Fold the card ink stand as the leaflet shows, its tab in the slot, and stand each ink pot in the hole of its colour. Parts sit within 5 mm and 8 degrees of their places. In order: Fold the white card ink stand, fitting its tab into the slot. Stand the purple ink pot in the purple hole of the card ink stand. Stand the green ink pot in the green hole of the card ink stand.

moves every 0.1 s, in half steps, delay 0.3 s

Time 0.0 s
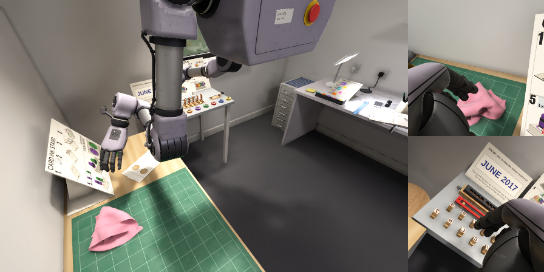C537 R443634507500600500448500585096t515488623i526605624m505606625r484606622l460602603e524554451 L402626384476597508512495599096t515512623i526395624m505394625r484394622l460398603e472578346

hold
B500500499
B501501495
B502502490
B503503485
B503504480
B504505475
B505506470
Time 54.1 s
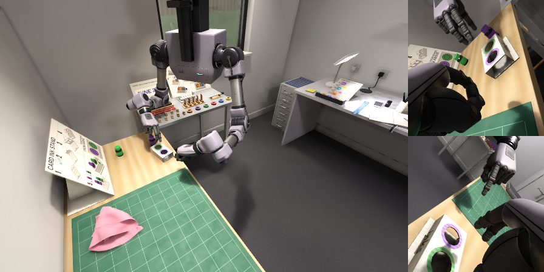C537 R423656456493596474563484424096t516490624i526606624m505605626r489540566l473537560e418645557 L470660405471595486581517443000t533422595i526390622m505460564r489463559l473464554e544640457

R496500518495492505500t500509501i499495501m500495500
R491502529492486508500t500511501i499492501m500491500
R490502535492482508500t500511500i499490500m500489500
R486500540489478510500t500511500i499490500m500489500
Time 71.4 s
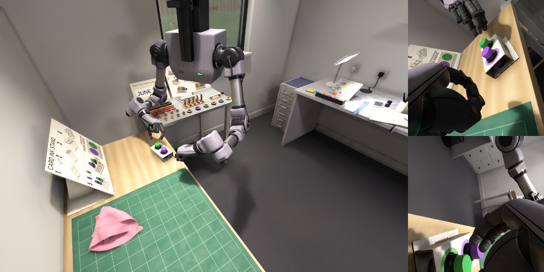C537 R421657465499584446597489481044t515517624i523576625m505577626r489540566l473538559e409641565 L470660405471595486581517443000t533422595i526390622m505460564r489463559l473464554e544640457

R459474542
R471480528
R486490515
hold
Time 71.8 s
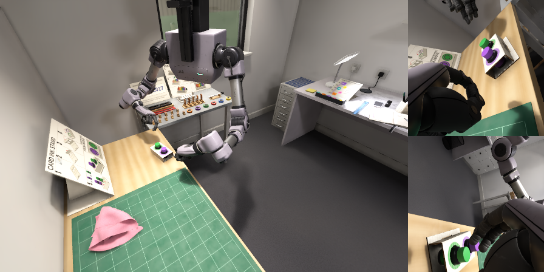C537 R412651474499584446598489481044t515517624i523576625m505577626r489540566l473538559e388625579 L470660406471595486581517443000t533422595i526390622m505460564r489463559l473464554e544640457

hold
R500500498
hold
hold
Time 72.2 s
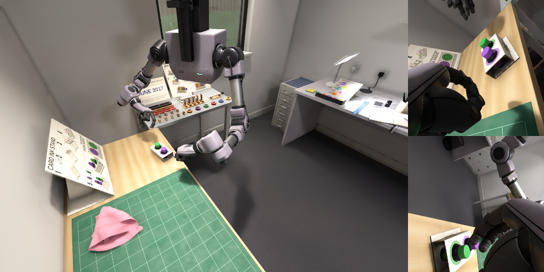C537 R410650476499584446597489481044t515517624i523576625m505577626r489540566l473538559e383619581 L470660405471595486581517443000t533422595i526390622m505460564r489463559l473464554e544640457

hold
hold
hold
hold
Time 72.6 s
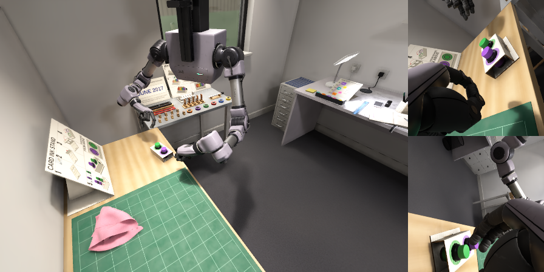C537 R410650476499584446597489481044t515517624i523576625m505577626r489540566l473538559e383620581 L470660405471595486581517443000t533422595i526390622m505460564r489463559l473464554e544640457

hold
hold
hold
hold
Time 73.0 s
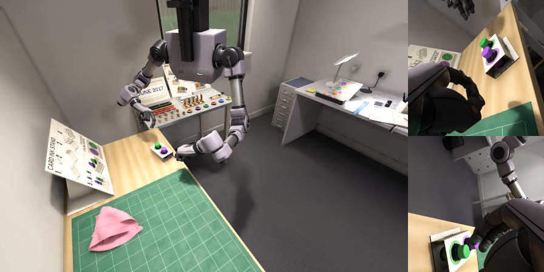C537 R410650476499584446597489481044t515517624i523576625m505577626r489540566l473538559e383620581 L470660405471595486581517443000t533422595i526390622m505460564r489463559l473464554e544640457

done
